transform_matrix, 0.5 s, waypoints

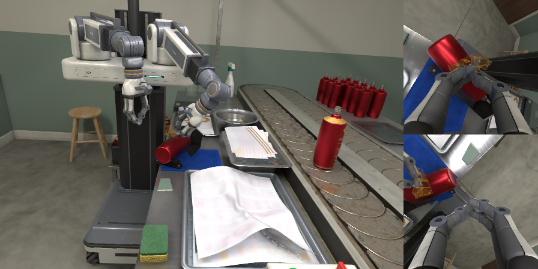R 453 107 208, 2 7 -100, 77 -64 -2, 0, tips 0 -5 145, 12 4 146, -12 4 146. L 371 240 136, -28 -58 -76, -79 -31 53, 0, tips 0 2 145, 12 3 145, -12 -5 147. Camera 1325 284 529, -92 5 -38, 3 100 7
right matrix: 0.639 0.769 0.024 0.453 0.766 -0.639 0.066 0.107 0.066 -0.024 -0.998 0.208; gripper: 0.000; thumb: 0.000 -0.005 0.145; index: 0.012 0.004 0.146; middle: -0.012 0.004 0.146
left matrix: 0.550 -0.785 -0.285 0.371 -0.749 -0.313 -0.584 0.240 0.370 0.534 -0.760 0.136; gripper: 0.000; thumb: 0.000 0.002 0.145; index: 0.012 0.003 0.145; middle: -0.012 -0.005 0.147

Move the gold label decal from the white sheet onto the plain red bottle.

right thumb: 0.000 -0.004 0.144; index: 0.012 0.002 0.145; middle: -0.012 0.002 0.146
left matrix: 0.360 -0.876 -0.321 0.366 -0.837 -0.151 -0.526 0.238 0.412 0.458 -0.788 0.141; thumb: 0.000 -0.010 0.139; index: 0.012 0.008 0.142; middle: -0.012 0.006 0.142
